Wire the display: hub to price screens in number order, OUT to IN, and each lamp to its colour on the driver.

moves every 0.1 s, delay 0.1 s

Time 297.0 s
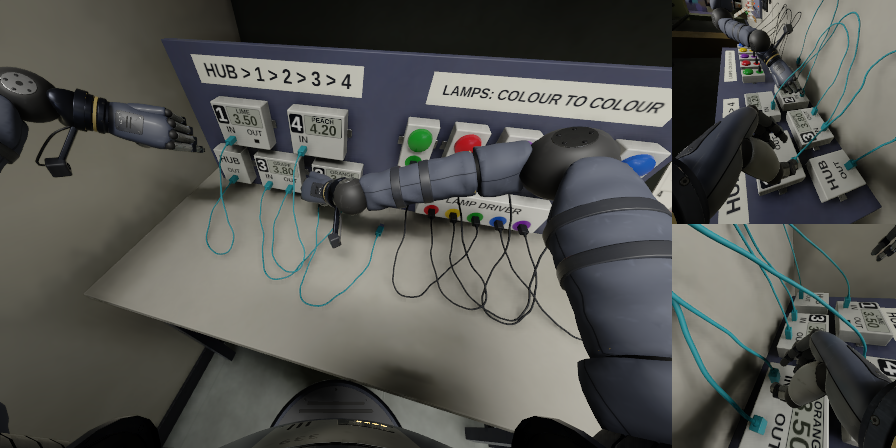C548 R489606371516567573403495525017t515525624i515569626m507544570r490541564l479540556e576542312 L417568366518567572403499525018t515476625i515430626m507457574r490460566l479461559e368555267 E500548

R518461475500500499500m500500502l500500502 L550511485500502499500
R524464476m500500502 L551512485500503499500
R530468477 L551513486500503500500e504501509
R537473477m500500502 L551513487500502500500e507499514
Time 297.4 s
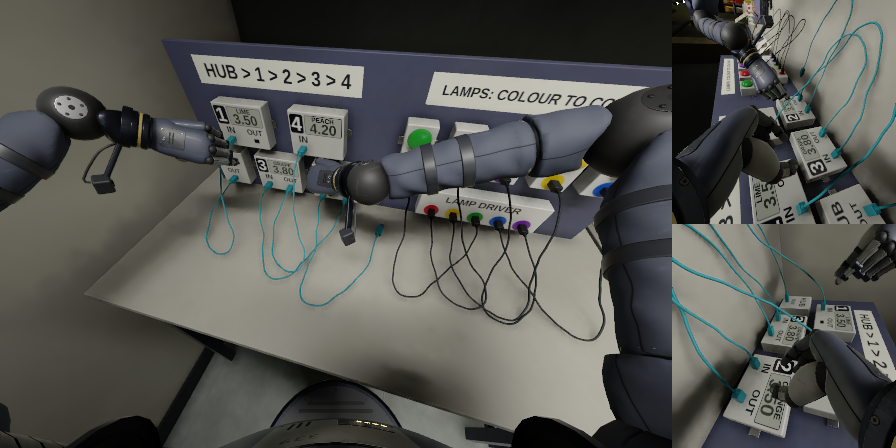C548 R496590360516566573403496525018t515524624i515570625m507544573r490541566l479539559e585529306 L438572359520567572404500528018t515476625i515430626m507457574r490460566l479461559e368557268 E500548

R542479478499500499500 L551513487500502500500e509500517
R544484479 L551514488500503500500e512503521
R545487481 L551515489500503500500e513502522
R547490481 L551515488500503500500
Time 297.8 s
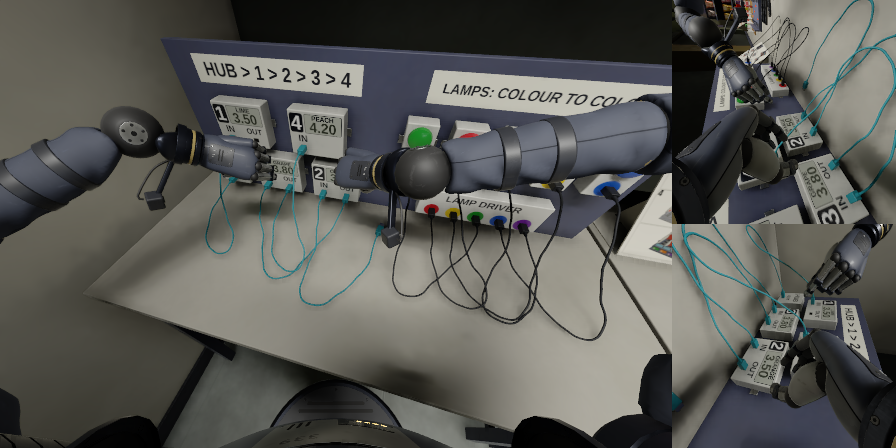C548 R513580351516567573403497524018t515524624i515570625m507544574r490541566l479539560e603522293 L460577354522567571405499531018t515476625i515430626m507457574r490460566l479461559e372556275 E500548

R548491482499501499500 L551515488
R548492482 L551515488500502500500
R547491482e538517450 L550515488500503499500
R546491481e537530448 L550515488500503499500
